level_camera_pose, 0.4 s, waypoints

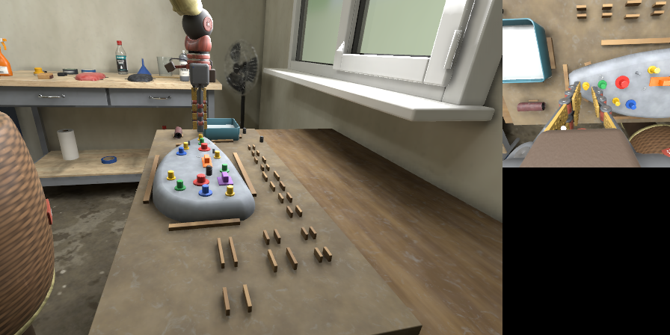R -149 219 846, 0 100 0, 23 0 -97, 23. Base. Camera 326, 2 39 92, 100 -5 0
R463555462500600500523500403023 B500500500

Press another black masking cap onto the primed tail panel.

R463554461500600501523501403023 B509522500
